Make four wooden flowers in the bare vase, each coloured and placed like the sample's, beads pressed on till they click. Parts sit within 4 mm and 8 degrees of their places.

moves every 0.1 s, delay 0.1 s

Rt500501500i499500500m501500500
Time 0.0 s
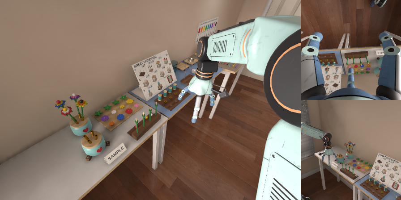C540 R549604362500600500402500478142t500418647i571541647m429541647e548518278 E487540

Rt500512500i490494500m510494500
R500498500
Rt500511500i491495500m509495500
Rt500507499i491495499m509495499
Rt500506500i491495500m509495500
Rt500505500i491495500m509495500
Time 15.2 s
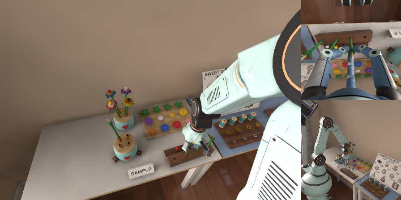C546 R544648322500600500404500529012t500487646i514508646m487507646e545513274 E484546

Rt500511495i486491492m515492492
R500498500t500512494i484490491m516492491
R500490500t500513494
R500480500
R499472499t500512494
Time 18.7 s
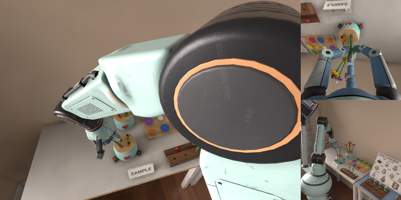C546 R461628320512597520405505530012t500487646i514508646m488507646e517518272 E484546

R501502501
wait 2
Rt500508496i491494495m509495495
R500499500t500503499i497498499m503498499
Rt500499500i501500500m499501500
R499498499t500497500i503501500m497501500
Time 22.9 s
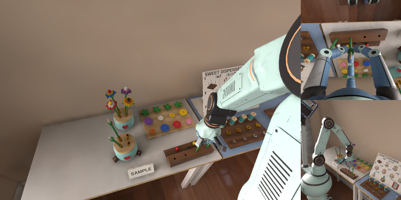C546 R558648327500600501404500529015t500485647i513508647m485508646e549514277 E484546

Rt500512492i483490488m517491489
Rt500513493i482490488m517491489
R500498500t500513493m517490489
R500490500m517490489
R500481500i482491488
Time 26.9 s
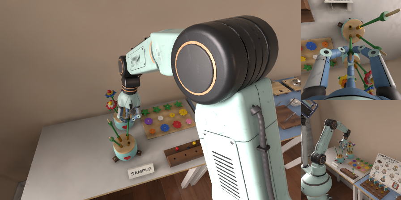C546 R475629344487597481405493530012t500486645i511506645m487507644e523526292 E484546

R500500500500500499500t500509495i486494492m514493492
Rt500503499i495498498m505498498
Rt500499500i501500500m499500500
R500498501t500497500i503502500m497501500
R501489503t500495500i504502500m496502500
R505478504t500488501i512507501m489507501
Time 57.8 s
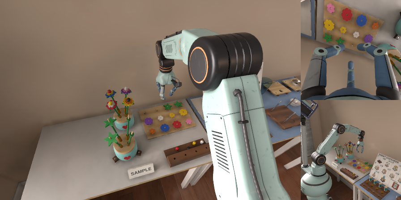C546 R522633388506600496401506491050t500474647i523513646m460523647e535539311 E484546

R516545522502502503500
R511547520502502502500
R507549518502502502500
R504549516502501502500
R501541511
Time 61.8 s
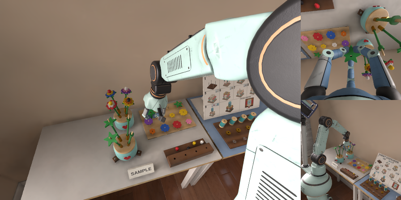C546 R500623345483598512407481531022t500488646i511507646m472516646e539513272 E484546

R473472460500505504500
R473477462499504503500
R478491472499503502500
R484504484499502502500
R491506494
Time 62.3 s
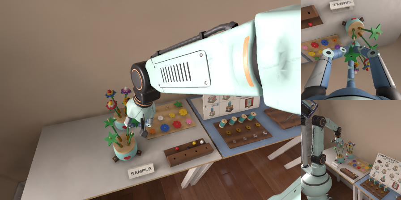C546 R485612325479597514411475539022t500488646i511507646m473516646e545509257 E484546

hold
hold
R500500499
R499502499
R499509496
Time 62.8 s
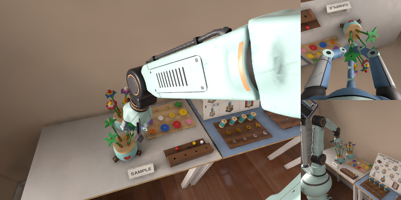C546 R484613324478597514412475540022t500488646i511507646m473516646e545509257 E484546

R499517493
R498519494500500499500
R497517496i488491493
R498513499
R498509501
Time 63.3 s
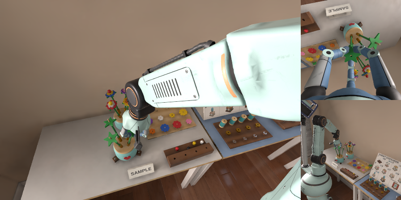C546 R483621321479597514412475540022t500488646i511507646m473516646e543509260 E484546

R498509501
R497511501
R497513502
R497512502
hold
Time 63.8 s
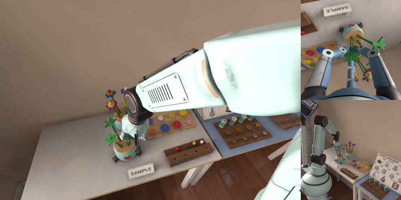C546 R482627322479597514412475540022t500488646i512506646m473516646e539511263 E484546

R500502500
hold
hold
Rt500496499i503502500m495503500
Rm494503501
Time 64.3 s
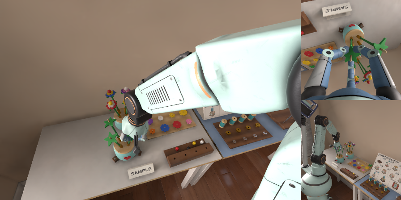C546 R481628322479597514412475540022t500488646i512506646m473516646e538511265 E484546

Rt500496499
Rt500496499i503502500m494504501
Rt500494500i503502499m495503500
Rt500493501m495503500
Rt500492502i503502500m495502500
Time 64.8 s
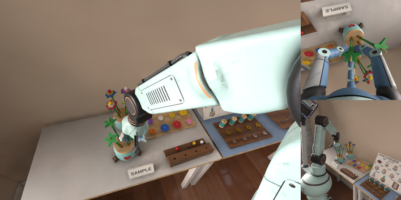C546 R481629322479597514412475540035t500482645i515509646m466520647e538511265 E484546

Ri504503500m495502499
Ri505503501
Ri505503501
hold
hold
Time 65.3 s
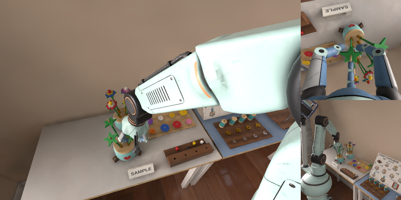C546 R481629322479597514412475540049t500474647i521512646m460523646e538511265 E484546

R504488500
R510477502500499499500
R522480514500496498500
R533491528500494498500
R537501537500493497500
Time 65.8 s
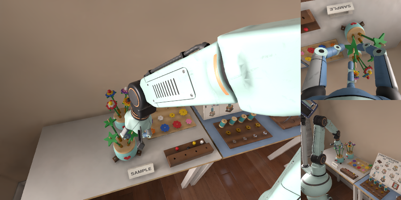C546 R486622325480597513410476537050t500474647i523513647m459523646e542510261 E484546

R537508539500492496500
R536513539500491496500
R535516540500491496500
R535518541501490495500
R534519541501489495500
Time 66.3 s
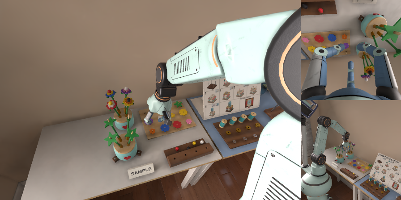C546 R506626345483598510404481523050t500474647i523513647m459523646e540513273 E484546

R532520540500489495500
R532521539500489495500
R531522540500488495500
R531523540500488495500
R530524540500489496500
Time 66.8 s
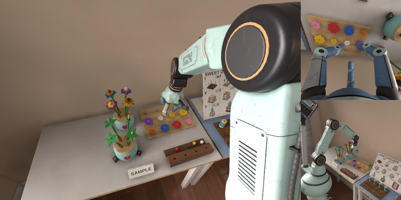C546 R524636367490599506401490502050t500474647i523513647m459523646e540523293 E484546

R529525540500489496500
R528526540500489496500
R527528541499489496500
R525529540499490497500
R523531540500491497500
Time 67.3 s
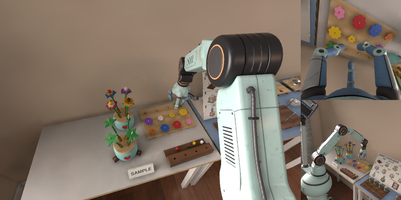C546 R540650388496600502402496481050t500474647i523513647m459523646e545540314 E484546

R519533540500492497500
R515535538500493497500
R508533528
R502529517501498499500
R499516507
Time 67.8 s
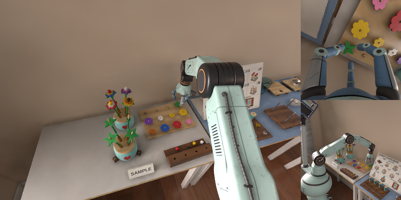C546 R550667407500600499405499468050t500474647i523513647m459523646e548565330 E484546

R499506502501499500500
hold
hold
R501508501501500499500t500505500i496497500m504498500
R501516501502500499500
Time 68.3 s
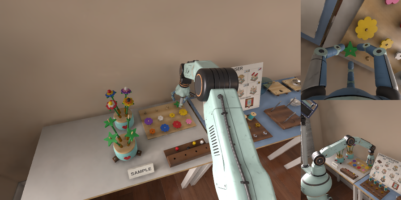C546 R550671409500600500406500467050t500474647i523513647m459523646e548569331 E484546

R500516500t500505500i495497500m504498500
R500510500t500505500i495498500m504498500
R500505500t500505500i495498500m504498500
Rt500505500i495497500m504498500
Rt500505500i495497500m504498500
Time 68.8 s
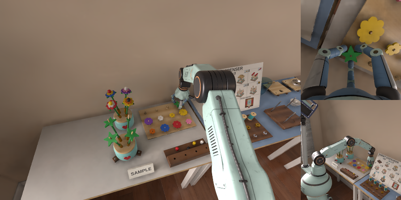C546 R550677410501600502406501467035t500482647i516509647m465520646e548572332 E484546

Rt500505500i495497500m504498500
Rt500505500i495497500m504498500
Rt500506500i495497500m504498500
Rt500500499i499499499m504498500
Rt500503499i497498498m501499500
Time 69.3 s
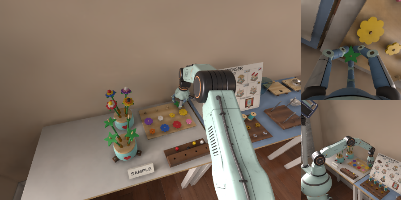C546 R550677410501600502406501467025t500487648i511507648m469518646e548572333 E484546

Rt500507496i492495495m506496498
R500499500t500511495i487492493m510494497
R500490498t500513493i484490490m514492495
R498480494t500512494i485490491
R489470485499502501500
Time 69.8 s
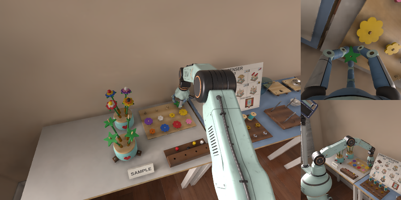C546 R550676409501600502406501467022t500488647i510507647m471517646e548571332 E484546

R479464475498504501500
R473463471497505501500
R468464470497505502500
R467465471496506502500
R466465471495507502500
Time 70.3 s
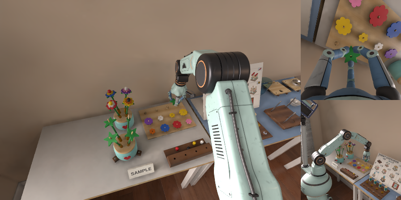C546 R539658397498600500404498473022t500489646i510507647m471517646e543551322 E484546

R464466472495507502500
R464468472495507502500
R464468472495508502500
R464468473495508502500
R463468472495508502500
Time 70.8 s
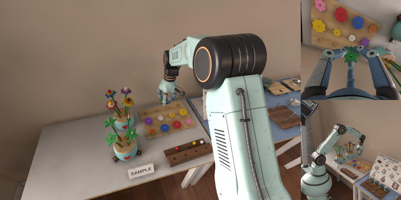C546 R520639381495600493401494487022t500489646i510507647m471517646e536537310 E484546

R463469472495507502500
R463470472495507502500
R461470472495507501500
R461471472495507501500
R461472472495506501500
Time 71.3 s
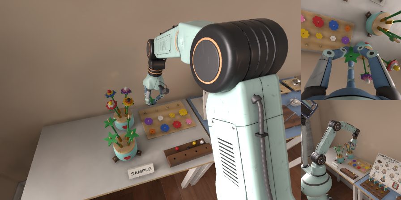C546 R499623366491599486400491501022t500489646i510507647m471517646e531528298 E484546

R460474471496505501500t500511495i486489491m514494495
R461478471497505501500
R470492476497503501500
R481505484498502501500
R491507493
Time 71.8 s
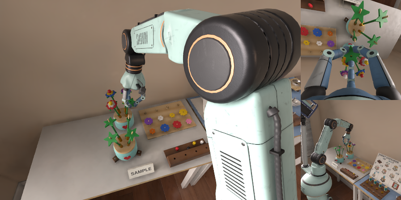C546 R479611351488597481401490511022t500488647i511506647m472518646e527524290 E484546

Rm512492496
R500500500
hold
R500502499
R502508495498501500500
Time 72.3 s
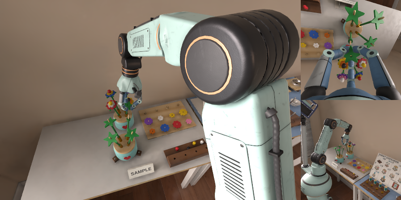C546 R477613349487597480401490512022t500488647i511506647m472517646e526524290 E484546

R503515490497501499500
R502517490497501499500
R500515493497501499500
R500512495498501499500
R499509497
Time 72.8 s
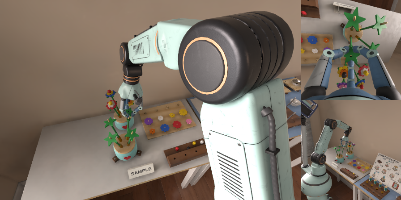C546 R478621344488596475401492515022t500488647i511506647m472517646e525525291 E484546

R499509498
R499511498m512491496
R498513497
R498512497
R499507498
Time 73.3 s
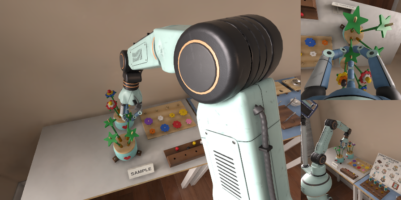C546 R477626343488596475401492515022t500488647i511506647m471517646e524526292 E484546

hold
hold
R500500500t500506497i493495496m506496498
R500499500t500501500i499500500m501500500
Rt500498500i502501500m498501500
R501498501t500496500i504502500m497502500
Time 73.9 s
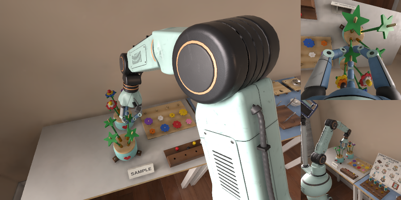C546 R477627343488596476401492515024t500487647i511507647m470517646e524526292 E484546

R503490504t500485499i514508499m491505500
R509485508501500500500t500474499i525514499m479512500
R523494513502500499500i521512499m484509500
R537508518503500499500t500485500i514508500m492505500
R542518520503500498500i505503500m502499500
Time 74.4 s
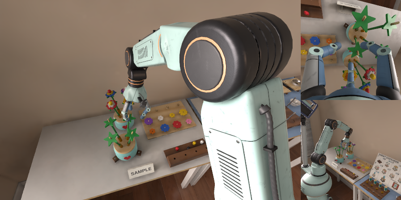C546 R484624347489597478401492515070t500462646i533519647m453527646e526525292 E484546

R541523519504500498500m507496500
R541526518505501497500m508495500
R540526516506501497500m509495500
R539527516506500497500
R539527516506500497500
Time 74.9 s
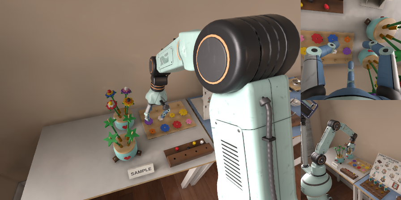C546 R507637357492599486401494515068t500459647i535521647m462522646e532527297 E484546

R538529516506500497500
R537529516506500497500
R538531515505501497500
R537532515505501497500
R535534514505500497500
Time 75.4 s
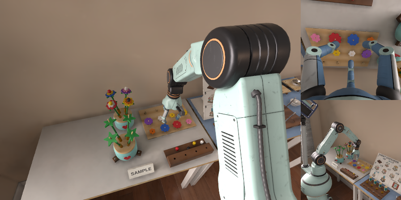C546 R530656367497600496401498516066t500459647i535521647m464521646e539533307 E484546

R531535513504500498500
R521533509
R510527504502500499500
R502514501
R500504500
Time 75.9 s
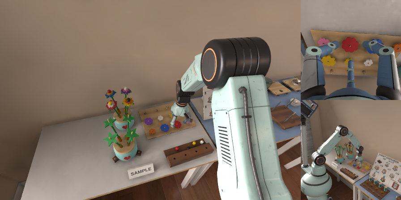C546 R540670371499600500401499515066t500459647i535521647m464521646e542541315 E484546

hold
hold
R501506499t500512500i490494500m510494500
R502512498501500499500
R502512498t500513500i489494500m510494500
R501507499t500506500i490494500m510494500
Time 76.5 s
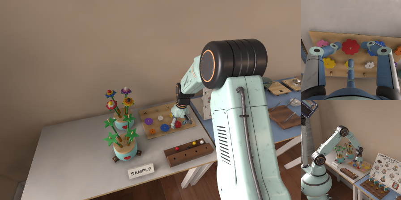C546 R540673371500600501401500515051t500467647i529517647m471517647e542543316 E484546

R500503500t500506500i495497500m504498500
R500502500i500500499m504497500
Rt500503499i496498498m503498499
Rt500506497i491495496m509495496
Rt500510496i486492495m514492494
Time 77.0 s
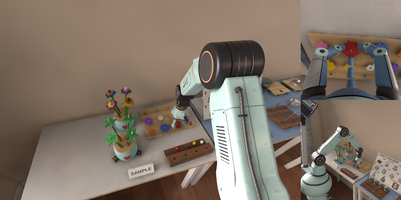C546 R540675371501600501401500515037t500475647i524513646m476514647e542543317 E484546

Ri485491494m515491494
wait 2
Rt500511496
R500501500
R500492499
R499480499500501500500
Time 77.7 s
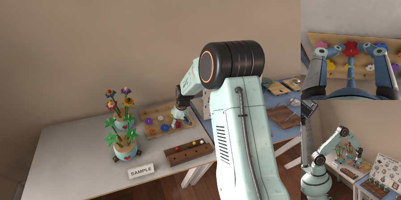C546 R540674370500600501401500515036t500475646i523513646m476513647e542542316 E484546

R493464495501502500500
R486455490501502499500
R479454485502503499500
R473456482502504499500
R469459479502504499500
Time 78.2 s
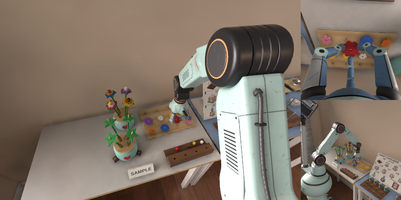C546 R535656367501600504402501519036t500475646i523513646m476513647e540531304 E484546

R466462478502504499500
R464465477502505499500
R463467476503505498500
R463469475503505498500
R462470475503505499500
